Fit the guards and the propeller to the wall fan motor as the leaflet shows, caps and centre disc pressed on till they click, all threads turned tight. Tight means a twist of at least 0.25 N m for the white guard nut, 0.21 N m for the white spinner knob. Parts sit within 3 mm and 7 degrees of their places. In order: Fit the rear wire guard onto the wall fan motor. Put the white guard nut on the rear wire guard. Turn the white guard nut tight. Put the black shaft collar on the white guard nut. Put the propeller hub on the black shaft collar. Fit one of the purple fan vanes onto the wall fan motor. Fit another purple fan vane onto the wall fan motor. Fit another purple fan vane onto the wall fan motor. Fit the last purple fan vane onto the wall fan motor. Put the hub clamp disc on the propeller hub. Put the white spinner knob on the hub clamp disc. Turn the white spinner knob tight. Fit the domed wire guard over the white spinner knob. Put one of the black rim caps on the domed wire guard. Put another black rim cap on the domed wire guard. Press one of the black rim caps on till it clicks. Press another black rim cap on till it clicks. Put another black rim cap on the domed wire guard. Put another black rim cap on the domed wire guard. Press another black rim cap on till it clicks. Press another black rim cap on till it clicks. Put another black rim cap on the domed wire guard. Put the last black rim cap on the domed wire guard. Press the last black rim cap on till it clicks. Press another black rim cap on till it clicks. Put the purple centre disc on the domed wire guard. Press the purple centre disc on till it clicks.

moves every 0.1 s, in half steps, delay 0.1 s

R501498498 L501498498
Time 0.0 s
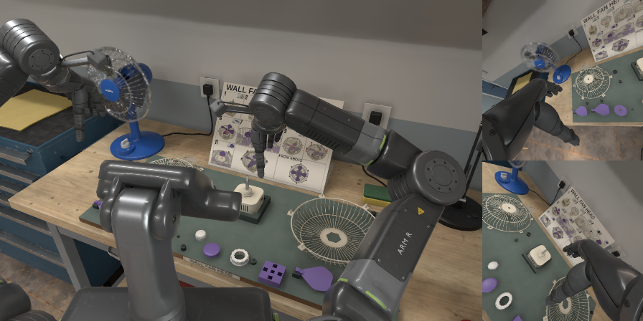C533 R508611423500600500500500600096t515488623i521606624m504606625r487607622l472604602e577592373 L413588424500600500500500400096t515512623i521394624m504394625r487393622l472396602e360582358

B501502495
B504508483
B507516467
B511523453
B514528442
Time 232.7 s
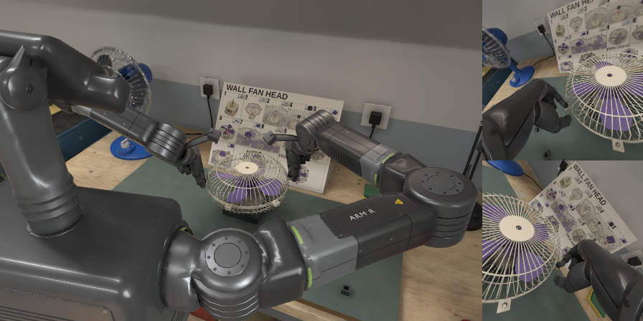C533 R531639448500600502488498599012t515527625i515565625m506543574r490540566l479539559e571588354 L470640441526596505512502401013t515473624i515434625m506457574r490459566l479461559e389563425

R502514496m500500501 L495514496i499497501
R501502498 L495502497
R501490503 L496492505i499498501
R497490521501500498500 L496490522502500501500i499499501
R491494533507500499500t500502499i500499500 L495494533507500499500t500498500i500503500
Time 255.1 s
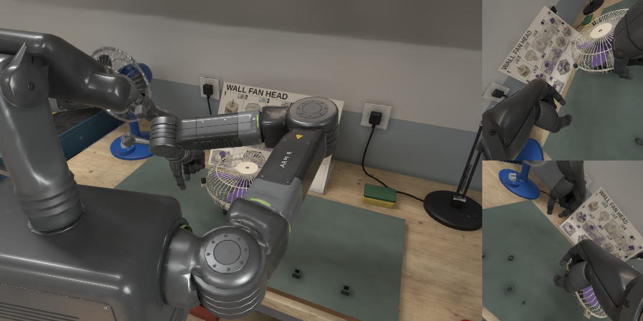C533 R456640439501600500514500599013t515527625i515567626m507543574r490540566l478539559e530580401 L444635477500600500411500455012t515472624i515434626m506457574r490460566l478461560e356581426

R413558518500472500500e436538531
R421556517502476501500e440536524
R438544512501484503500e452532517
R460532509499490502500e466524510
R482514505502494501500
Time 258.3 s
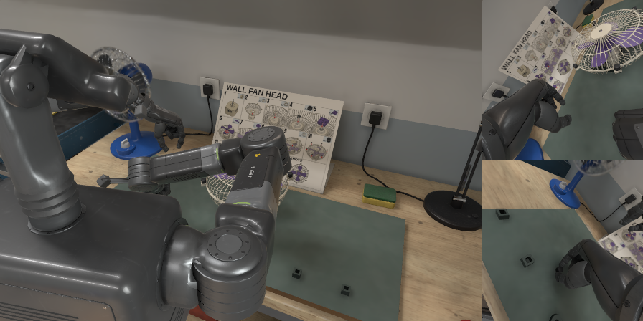C533 R432668446500600500489500599003t515536625i515563627m507544574r490540566l478539559e510599409 L444635476500600500411500455012t515472624i515434626m506457574r490460566l478461560e356581426

Rt501506498i502489497m500500499
Rt501511496i502485495m500500497r500500497l501500497
Rt502516495i503484495
Ri503484494m500500497r500500497
Rm500500497r500500497l501500498
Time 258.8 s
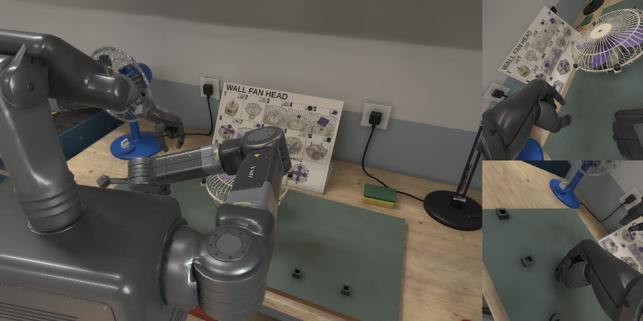C533 R432669446500600500489500599000t515536624i516560627m507544571r490540563l479539557e510599409 L444635476500600500411500455012t515472624i515434626m506457574r490460566l478461560e356581426

Rt501514495m500500497l501501498
Rm500500497r500500497l500500498
R500498496m500500497r500500497l500500498e500494500
R503482495e500484500
R504462495m500500497r500501498l500501498e507478499
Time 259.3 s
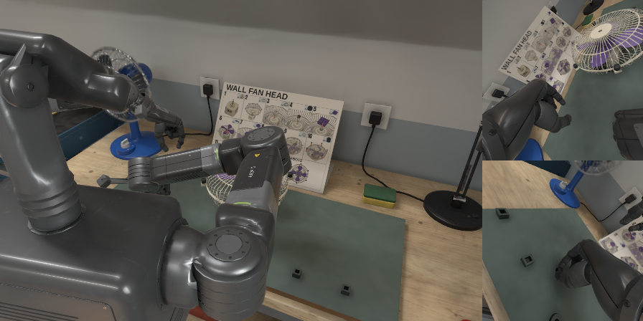C533 R432669445500600500489500599000t515537624i516560626m507544567r490540560l479540554e510598409 L444635476500600500411500455012t515472624i515434626m506457574r490460566l478461560e356581426

R518446491499498502500e525466494
R536436484
R558434477500496500500t502514495m500501498r499501499l500501499
R577436470 L505498494
R585442466500496500500e592460458 L507502477500506500500
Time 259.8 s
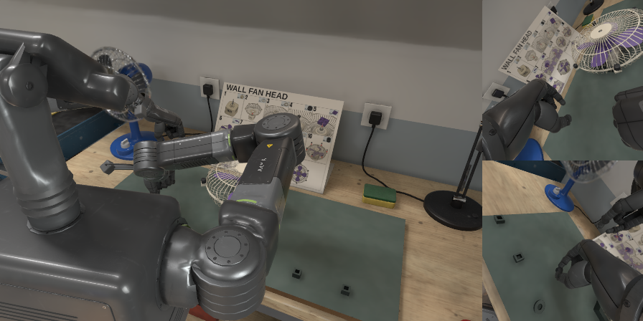C533 R439655442500600500487500599001t515536624i516560626m507544564r490541558l479541552e519589407 L444635476501600500411500455012t515472624i515434626m506457574r490460566l478461560e356581426

R589448463500494500500r500501499l500501499e594462448 L510508456500512500500
R592452462498494499500e594468439 L514514434500518500500
R592456462498494499500 L519518416502524501500
R593460463498494499500 L520520408500532500500
R596462462498494499500 L520522403500536500500
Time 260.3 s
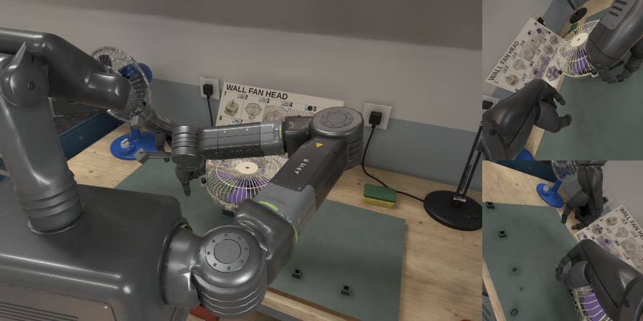C533 R463641433500600500482500598001t515536624i516559626m507545563r490542556l478542551e544581392 L447638463500600500406500467012t515472624i515434626m506457574r490460566l478461560e353582425

R595466464500494500500 L520524403500538500500e497512501
R596468462500494500500 L521524401500540500500e509510504
R594472461498494499500e565504389 L522524404497542501500e513516511
R596476462498494499500e557510383 L519526405498542499500e517520510
R597478465500494500500 L520526408500538500500
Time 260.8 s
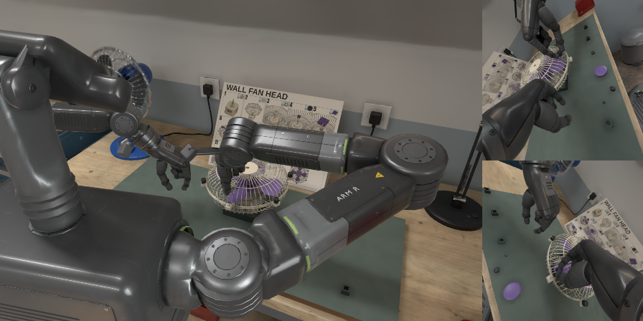C533 R489633423500600500477500597001t515536624i516559626m507545563r490542556l478542551e566581364 L453645437500600500400500503012t515472624i515434626m506457574r490460566l478461560e353586426

R596486462498494499500 L518532407500536500500
R592496462 L518532411500532500500
R584508463498496499500 L514534420498526499500
R558520472 L510532443498518499500e527514509
R531526486t503514495i502485495r500501499 L504526464500512500500
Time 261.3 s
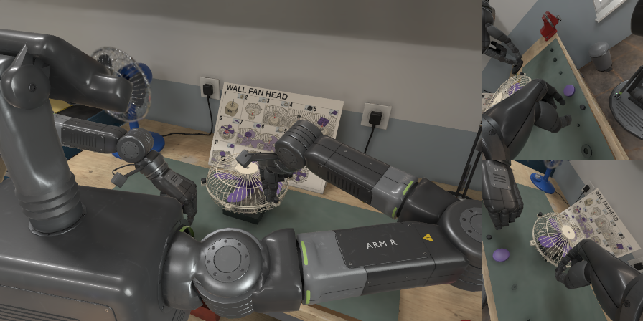C533 R515631413499600500472500596001t515536624i516559626m507545563r490542556l478542551e575590332 L458654413500600500406500535012t515472624i515434626m506457574r490460566l478461560e360591429

R511518496 L499514484500506500500
L497504496
R497498501
R498498499
hold
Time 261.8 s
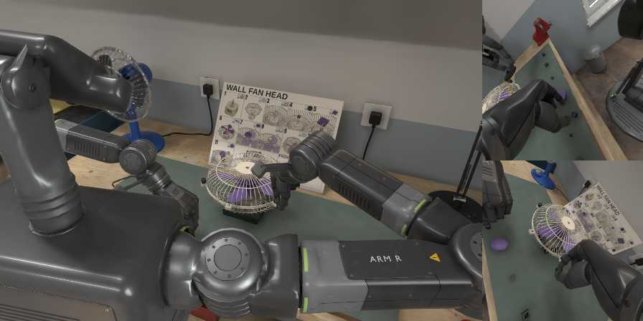C533 R520635411500600499472501596001t517536624i516560626m507545563r490543556l478542551e575592327 L459657408500600500408500540012t515472624i515434626m506457574r490460566l478461560e363592430

hold
R496498500 L497500501
R493498501
hold
hold
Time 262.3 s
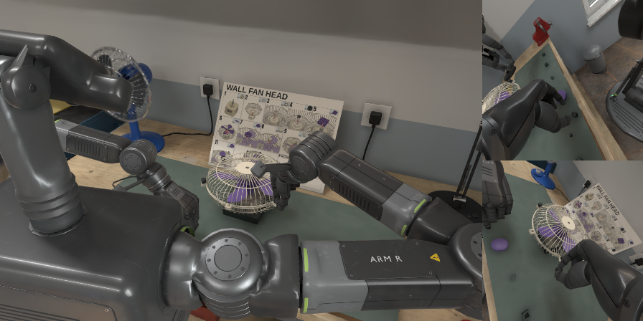C533 R519635411500600499472501596001t517536624i516560626m507545563r490543556l478542551e575592327 L459658408500600500408500540012t515472624i515434626m506457574r490460566l478461560e363592430

R498498499
hold
L497506501
L494520504
L494532504
L496538503
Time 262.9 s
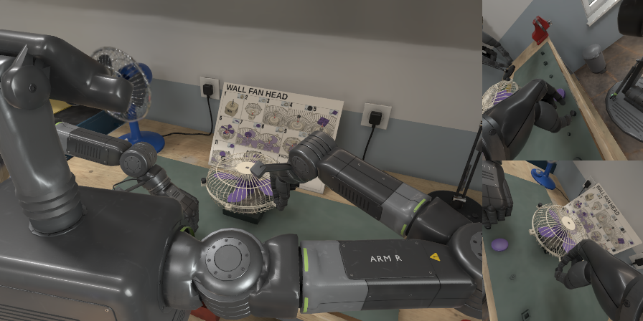C533 R519635411500600499472501596001t517536624i516560626m507545563r490543556l478542551e575592327 L459661409500600500408500539012t515472624i515434626m506457574r490460566l478461560e363594430

Rt500514495 L497536501
L497530501
L498522499
hold
hold
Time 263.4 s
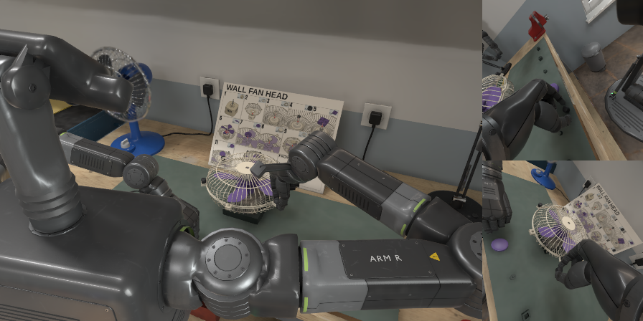C533 R519635411500600499472501596001t516536624i516560626m507545563r490543556l478542551e575592327 L459669409500600500408500540012t515472624i515434626m506457574r490460566l478461560e363599430

Lt500497500i500503500
Lt500495500i500506500
hold
Lt500495500i501507500
Lt500496500i501507500
Lt500496500i501507499
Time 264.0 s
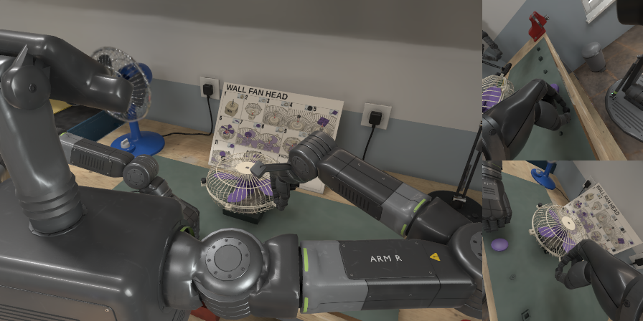C533 R519635411500600499472501596001t516536624i516560626m507545563r490543556l478542551e575592327 L459669409500600500408500540005t515467624i515438626m506457574r490460566l478461560e363599430

Lt500500499i501508499
Lt500495498i501508497
Lt501490497i502512496m500500497r500499498l501500498
Lt502485495i503514494r500500497
L497500501i502513495m500500497l501499497
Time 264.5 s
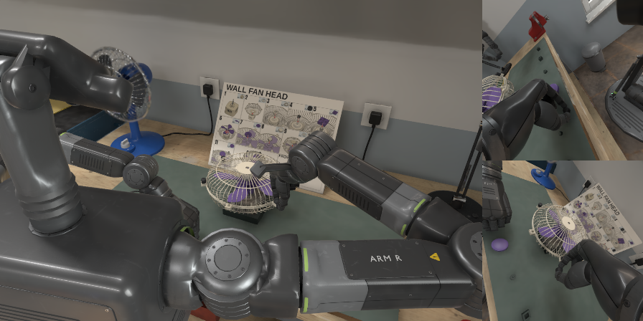C533 R519635411500600499472501596001t516536624i516560626m507545563r490543556l478542551e575592327 L459669409500600500408500540003t515467624i516443626m506457574r490460565l478461559e363599430

Lt502487496i502511496m500500497r500500497
Lt501490497m500500497r500500497l501500498
Lt501489497i502512496m500500497l500500498
Li501511497m500500497r500500497l500500498
R497496501 L498496499t501493498i501506498m500500497l500500498
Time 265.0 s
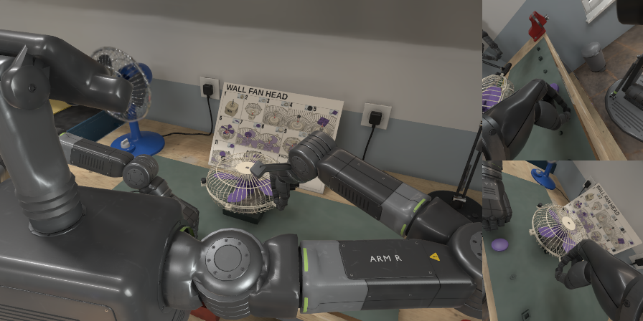C533 R519635411500600499472501596001t516536624i516560626m507545563r490543556l478542551e575592327 L459669409500600500408500540002t515466624i516442626m506457569r490460561l479460555e363599430

R496480503500498500500 L498482499t501492498i501507498m500500497r500499498l500499498
R497462512502496501500 L504462502t501493498i501506498m500499498l500499498e502476501
R494460539501488498500 L518444509r500499499e513464504
R492466572501478498500 L535432515r499499500e528464507
R491476593500470500500 L549426522m500500501l500500501e540468508
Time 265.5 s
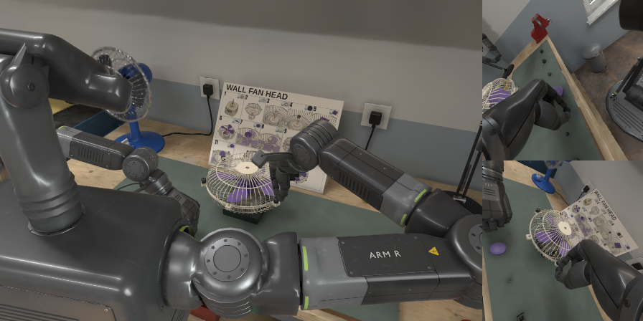C533 R519629415500600500468500595001t516536624i516560626m507545563r490543556l478542551e575590332 L460662410500600500408500539003t515466624i516442626m506456565r490459558l479459552e364595430

R489482606500464500500e482470593 L560424527e555468506
R486490607500460500500 L565428527e561472507
R487492605502458501500 L568430529e565472503
R487500605502456501500e480498555 L568438529e568478502
R487504605503456499500e447512610 L567450528t501492498i501508498e568486502
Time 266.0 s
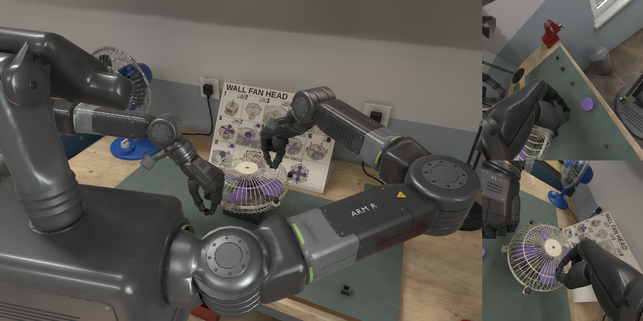C533 R516625443500600499438501578001t516536624i516560626m507545563r490543556l478542551e569583358 L477642417500600500408500540003t515466624i516442626m507456566r490458559l478459553e379587432

R487510605499456497500e434522615 L545482517t501493498i501507498e551500500
R485518604500458500500e421524613 L522508509t501491498i501509497m500500499r500499499l501500499e524510501
R488530594503464499500e416526601 L507512503t501493498i501508497e511506501
R489546577503472499500e415532588 Li501507498
R493548546503482499500e441530554 Li501506498
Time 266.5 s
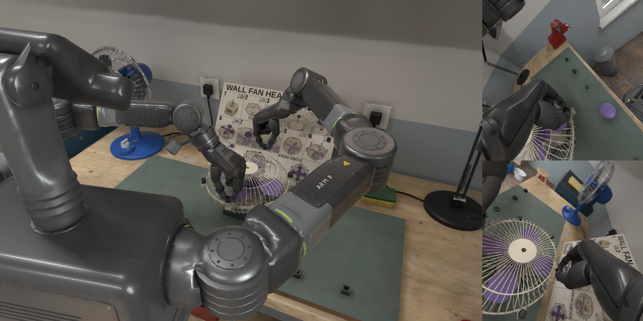C533 R513630471499600499412500548001t515536624i516560626m507545563r490543556l478542551e550588387 L488638422500600500408500540002t515466624i516442626m507456565r490458558l479459553e390586432

R498544517503490499500e472524522 Lm500500501l500500501
R504522502 Lt501494498r500500501
R502506496
hold
hold
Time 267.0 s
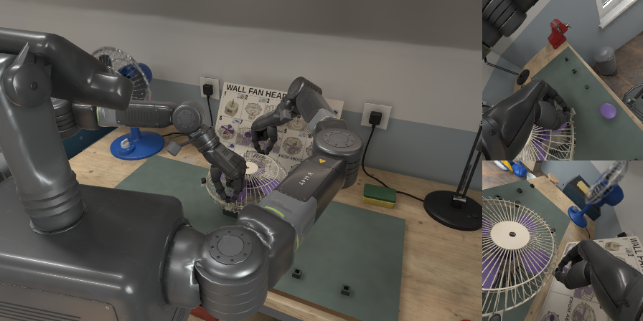C533 R513639478499600500408499540001t515536624i516560626m507545563r490543556l478542551e543593395 L489639421500600500408500540003t515466624i516442626m507456566r490458559l478459553e390586432

hold
R498498499
hold
L496496498
hold
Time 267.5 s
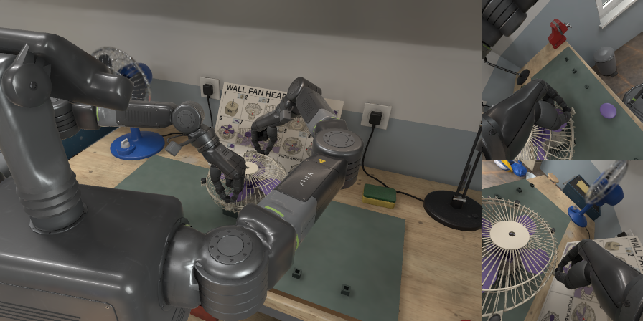C533 R513639478500600500408499540001t515536624i516560626m507545563r490543556l478542551e543593395 L488639422500600500408500539003t515466624i516442626m507456566r490458559l478459553e390586432

L496498498
hold
hold
R496498500497500501500 L499500497
R493500501496500500500 L499504497498500499500
R494506499 L498512499
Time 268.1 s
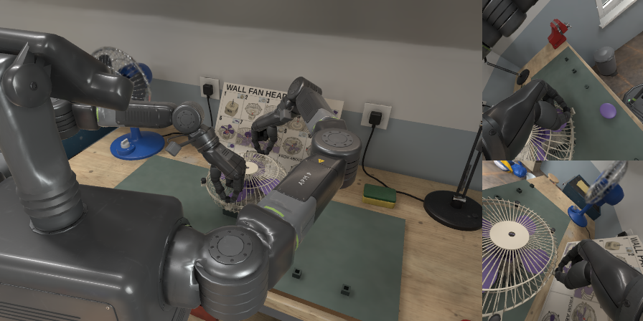C533 R513639478499600499408500540001t515536624i516560626m507545563r490543556l478542551e542593395 L488639422500600500408500540003t515466624i516442626m507456566r490458559l478459553e390586432

R496512498 L498516499
R499510497
L499504497t501493498i501507498
R499504497t502514495 Lt499498500
Lt499498500i500503499r500500499
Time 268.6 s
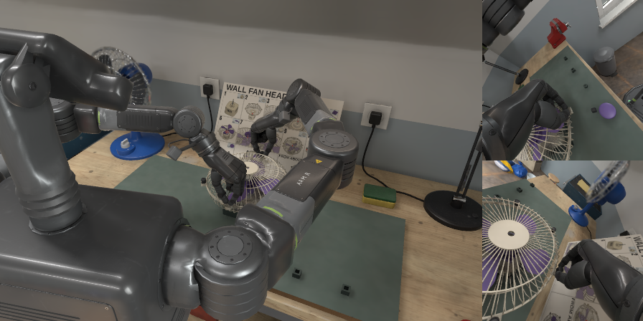C533 R512641478499600499408500540001t515537624i516560626m507545563r490543556l478542551e541594396 L489642422500600499408501540000t516461623i517448624m507456566r490458559l478459553e390588432

Lt499501502i500500502m500501508r500502507l501502506
Lt499500502
Lt499499501i499495501
Lt500496500i500497499
Lt500497499i501506498
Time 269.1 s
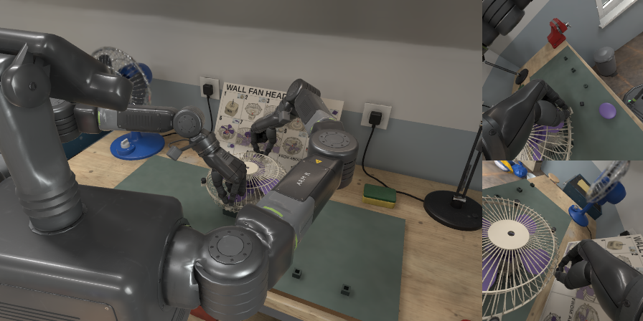C533 R512641478499600499408500540001t516537624i516560626m507545563r490543556l478542551e541594396 L489642422500600499408501540000t515461625i516446626m507457574r490460566l479461559e390588432

Lt501493497i502511496m500500498r500500498l500500499
Lm500500497r500500497l500500497
R499500497 L496496498t501496499i501505499m500500498r500500498l500500498
R499492497 L497480496501496498500t500499500i500499500m500500501r500500501l500500501
R498486499 L501468494504490497500t500504501i499494501m500500503
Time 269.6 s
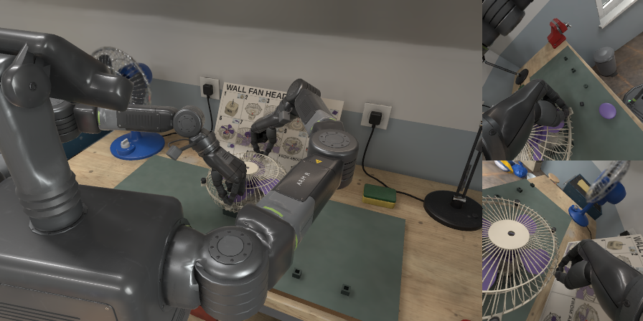C533 R513640478499600498408500540001t516537624i516560626m507545563r490543556l478542551e541594396 L488641421500600499408501539000t515459624i517449625m507457571r490460563l479461557e390588432

R496486498t502512496i502487496 L507482481512478494500t500509500i498487501r500500502
Rt502508498i501491498 L512508470518464491500t501510500i498485500
R498494495t501507499i501492498m500500501r500500501l501499501 L515520465519460489500t500508500i498489499r500500501
Rt501507498m500499502r500500502 L511522468518460491500i499495499e524454487
Rt500508498l501499502 L509524473519460493500e530506499
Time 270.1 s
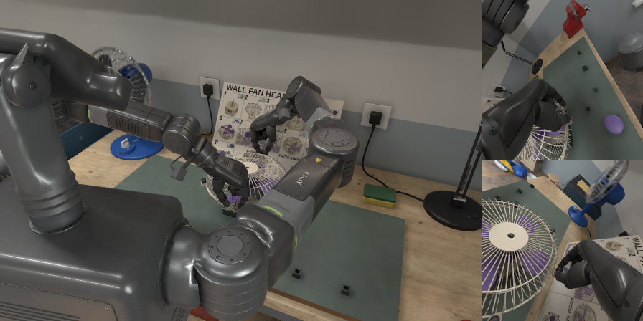C533 R513639478499600498408500540002t517536625i516560627m507545564r490543557l479542552e541593396 L492642416505599515401504510010t515471624i515436625m507456574r490460566l478461559e392574429

Rr500500502 L510528478520458494500e539544506
L513534477525448494500
L517540475531438495500e602558487
L520544476537436498500e619586475
L519548480534438503500e616606463
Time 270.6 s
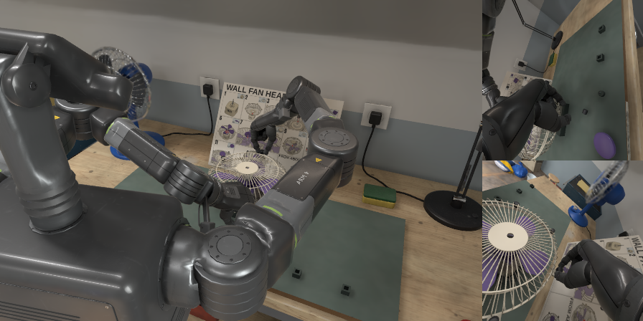C533 R512639478499600498408500540001t516536625i516560627m507544565r490542558l479541553e541593396 L495651411498593537406510468010t515471624i515436625m507456574r490460566l478461559e406584428

L511544492526450506500e592596458
L504538502520464505500e559572464
L497522505512480503500e527540482
hold
hold
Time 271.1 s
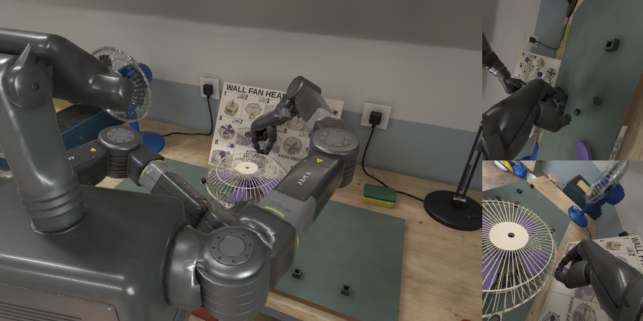C533 R513639478499600498408500540001t516536625i516560627m507544565r490542558l479541553e541593396 L497660411480585549421516440010t515471624i515436625m507456574r490460566l478461559e426605420

hold
hold
hold
hold
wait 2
L495514502e493522501
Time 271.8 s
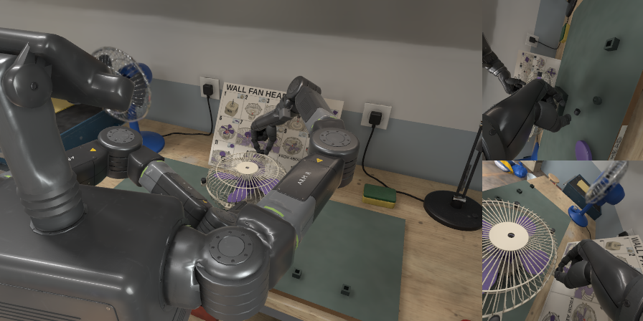C533 R513639478499600498408500540001t516536625i516560627m507544565r490542558l479541553e541593396 L497660411480585549421516441010t515471624i515436625m507456574r490460566l478461559e426605420

L492530507500502500500e487544500
R497498496t499508497m500500501r500499500 L491532509e481544502
L492526507500502500500e484534501
L493522505e489528499
L494518504e489526499
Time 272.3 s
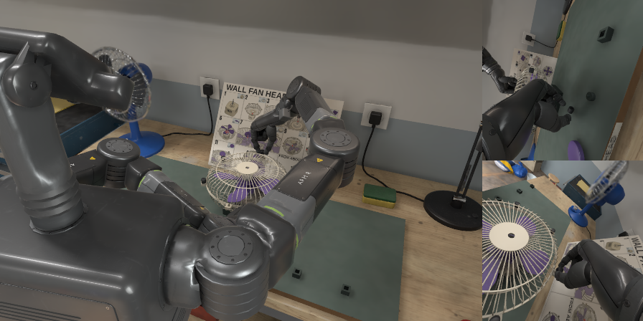C533 R513639478499600498408500540001t516536624i516560627m507544566r490542559l479541553e541593396 L496666413480585549420515441010t515471624i515436625m507456574r490460566l478461559e423613420

Le494516499
L497502501
Lt501501500
Lt501497500i500503500
Lt502495500i501505500e496508500
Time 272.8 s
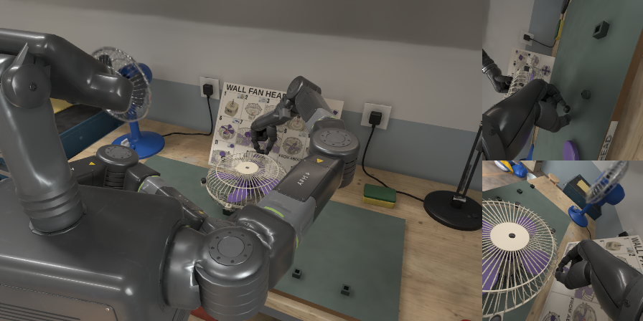C533 R513639478499600498408500540001t515536624i516560627m507544566r490542559l479541553e541593396 L496669413480585549420515442010t514471624i515436625m507456574r490460566l478461559e422617420

hold
Lt502494500i501505500e496512498
Lt502494500i501505500
Lt502494500i500505500
Lt502497499i500502499
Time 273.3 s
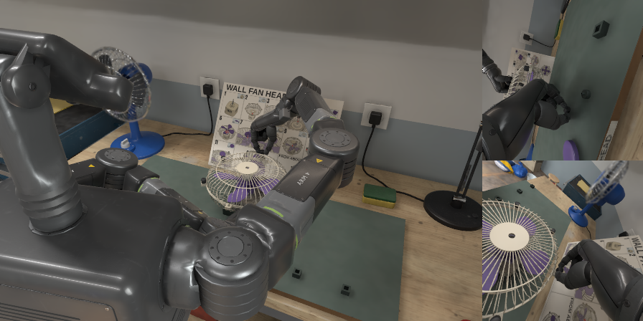C533 R513639478499600498408500540001t515536624i516560627m507544566r490542559l479541553e541593396 L496669413480585549420515442003t513467625i516442626m507457574r490460566l478461559e421619420

Lt502493498i500505498m500500499r500500499
Lt503488496i502509496m500500497r500500497l501500497
hold
Li502509497m500500497r500500497
Li501509497m500500497r500500497l501499498
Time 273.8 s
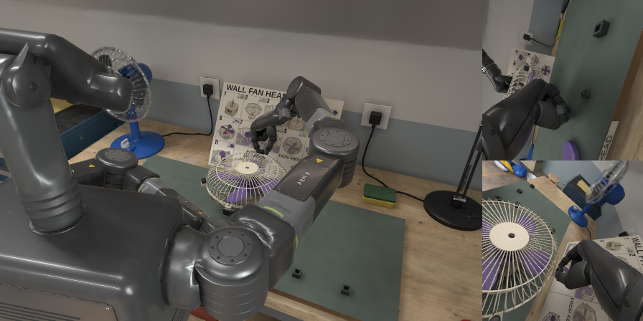C533 R513639478499600498408500540001t515536624i516560627m507544566r490542559l479541553e541593396 L496669413480585549420515442001t513466624i517444625m507456572r490460563l479461557e421619420

Lm500500497l501499498
Lm500500497r500500497l500500498
Lm500500497r500500497l500500498
L496496498
L497480492m500500497r500499497l500499498e498506499
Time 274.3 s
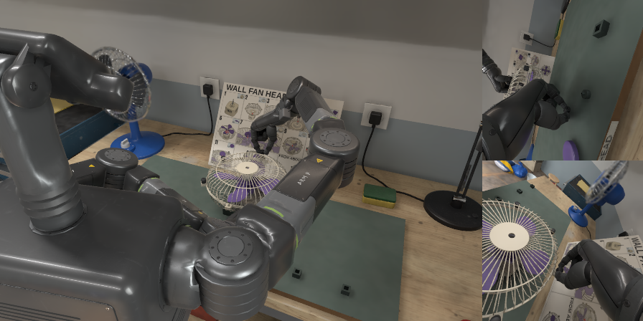C533 R513639478499600498408500540001t515536624i516560627m507544566r490542559l479541553e541593396 L496669413480585549420515442001t513466624i516443625m507456567r490460559l479460554e421619420

L494460484500502500500t502491498i501508498m500500497l500499498e497516496
L478448481t501494499i501505499e485524499
L460446487501504498500i501504499m500499500r500498500l500499500e470530503
L443458503m500500502r500499502l500500502e450528511
L430474520502504501500t501493498i501506498
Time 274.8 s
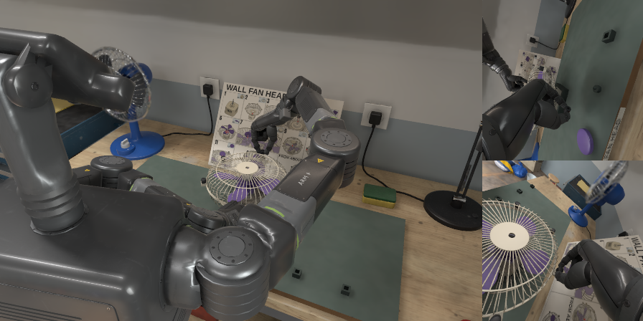C533 R513639478499600498408500540001t515536624i516560627m507544566r490542559l479541553e541593396 L490658410482585550419516444002t514466625i516443626m507456565r490458557l478459552e417623420

Rt502508498 L428486530502504501500t501492498i501507498m500500501r500500501
L432494536500504500500t501491497i501508497m500500499r500499499l500500499
L433502538500504500500t501493498m500499498
L434508539500504500500t501495498i500505498m500500499
L437514543499504502500i500504499m500500501r500501501l501500501e410488512
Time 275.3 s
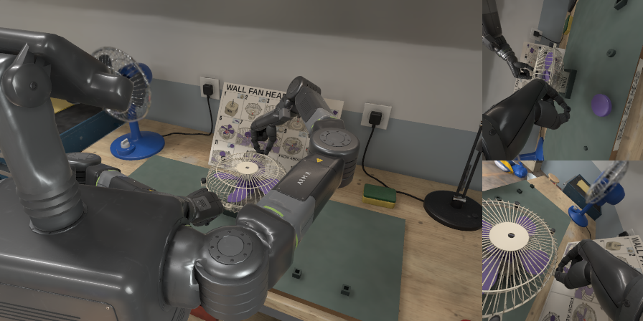C533 R513639478499600498408500540001t516536624i516560627m507544566r490542559l479541553e541593396 L470657421484585551417516447002t514466625i516444625m507455565r490457558l478459552e391624427

L441522545499504502500m500501502
L449532546500504500500r500501502
L457540544500504500500
L472542531
L484538519
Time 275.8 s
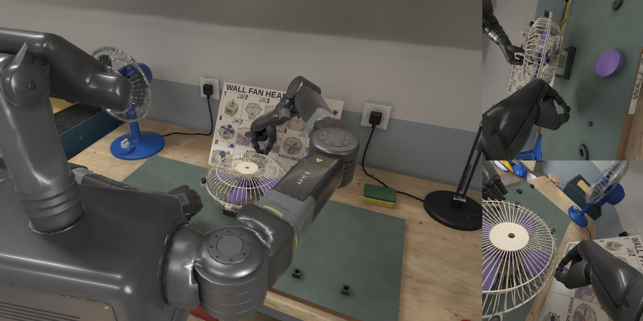C533 R512639478499600498408500540001t516536624i516560627m507544566r490542559l479541553e541593396 L458665432485585551415515450002t514466624i516442626m507456567r490459560l479459554e373623427

L494522508
Rt499508498
L499500497
Li501507498m500500501l500501501
Lt501496499i501505498
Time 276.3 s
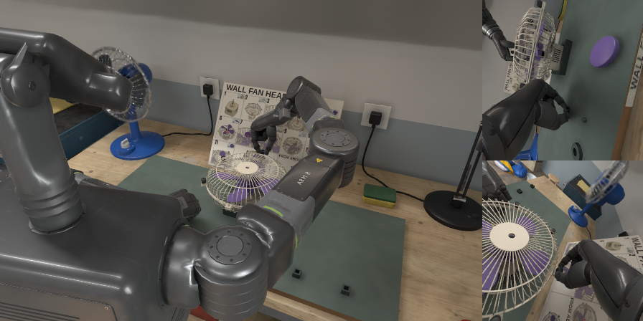C533 R513639478499600498408500540001t515536625i516560627m507544566r490542559l479541553e541593396 L457669434485585551415515450002t513466624i516442626m507456567r490459560l479459554e370625425

Lt500499500i500502500m499500500l500499500
Lt500501500i500499500m500500499l500499499
Li500498500
Lt501502500i500498500
Lt501503500i500497500
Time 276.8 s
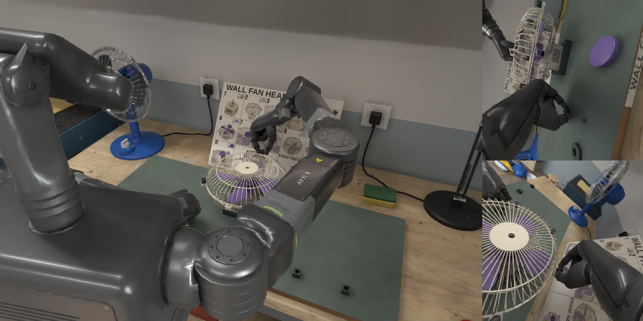C533 R513639478499600498408500540001t515536625i516560627m507544566r490542559l479541553e541593396 L457669434485585551415515450004t512467624i516441626m507456567r490459560l478459553e370625425

Lt501506500i499493500m500500501r500500501l500501501
Lt502508500i499494499m500501503r500500502
Rt502509497 Lt503508501i499496500m500502504r500500503l500500502
Lt504507501m499501504r499500503l500500502
Lt504507501
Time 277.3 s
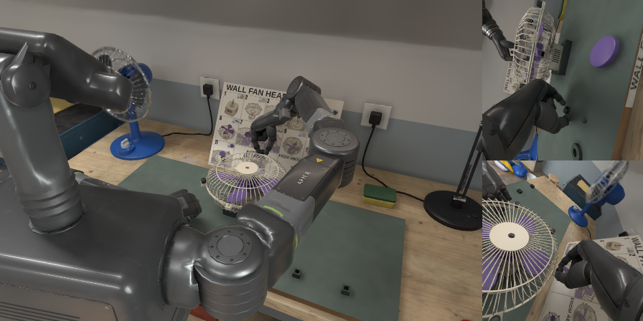C533 R513639478499600498408500540001t515536625i516560627m507544566r490542559l479541553e541593396 L458669434485585551415515450011t513471623i515434625m507458570r490459562l478460555e370625425

Lm500500502r500500502l500500502
L496498498t504507502m500500502r500500502
L496484498499502497500t504507502l500500502e496486505
L496472500495502496500m500499501r500501501
Rt500508498 L491474509478502490500t501500500m500499501r500501501
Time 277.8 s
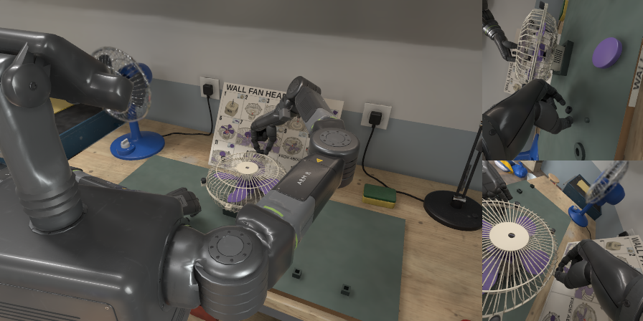C533 R513639478499600498408500540001t516536624i516560627m507544566r490542559l479541553e541593396 L457667434486585550414516451017t517478625i515434626m506458573r490459565l478460558e369624426

L488484516460504483500t498495499m500499501l501501501
L486488520448504475500t498494499m500499501
L486490520441504471500
L486490520437506470500
L487490518439506470500l500500501
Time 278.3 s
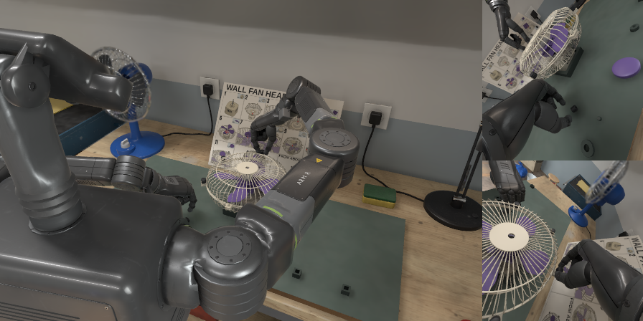C533 R512639478499600498408500540001t516536625i516560627m507544566r490542559l479541553e541593396 L455664437505599510415510448013t515474624i515434626m507457574r490460566l479461559e354619423

L488492521439504470500
L488494521439504470500
L488496521441504471500
L489496519444504473500
L491496514455504478500
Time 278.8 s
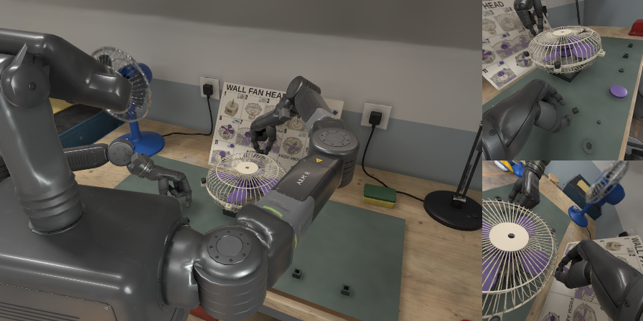C533 R512639478499600498408500540001t516536625i516560627m507544566r490542559l479541553e541593396 L453662441530584455415503448013t515473624i515434626m507457574r490460566l478461560e346619419

L494496508469502485500
L496496503484500492500
hold
hold
hold
L501498498
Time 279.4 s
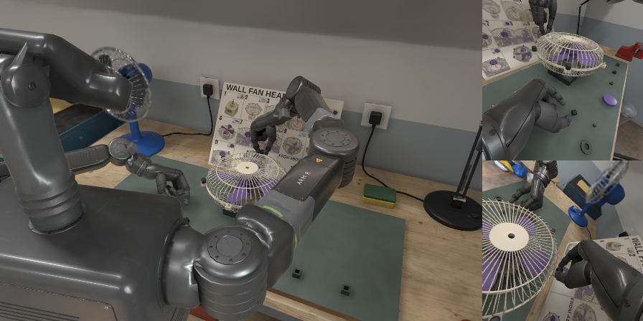C533 R512639478499600498408500540001t516536625i516560627m507544566r490542559l479541553e541593396 L452661442537571440414501449013t515473624i515434626m507457574r490460566l478461560e348626418

L504500497
hold
hold
hold
L505510485500498500500
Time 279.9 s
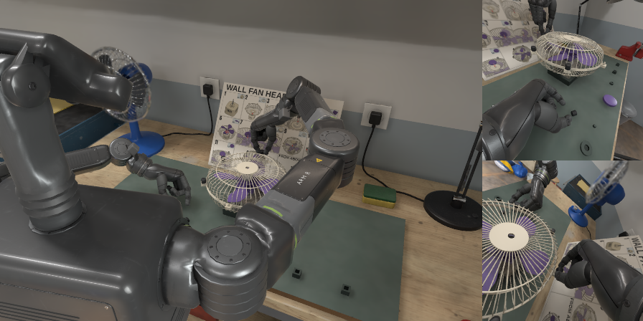C533 R512639478499600498408500540001t516536625i516560627m507544566r490542559l479541553e541593396 L453662442536571440414501449013t515473624i515434626m507457574r490460566l478461560e348626418

L510522474499496502500
L512526475499494502500
L510522478500496500500
L508520484e503504499
L507516486
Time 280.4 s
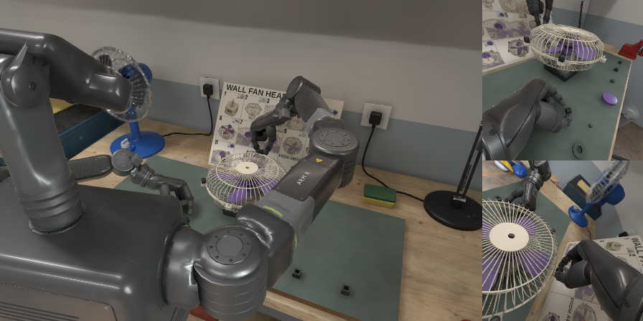C533 R512639478499600498408500540001t516536625i516560627m507544566r490542559l479541553e541593396 L455668437538571440416500446013t515473624i515434626m507457574r490460566l478461560e348628417

L503508493
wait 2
Lt499498500i500504500
L499500497t500496500i501507500
Lt500496500
Lt500496500i501508499
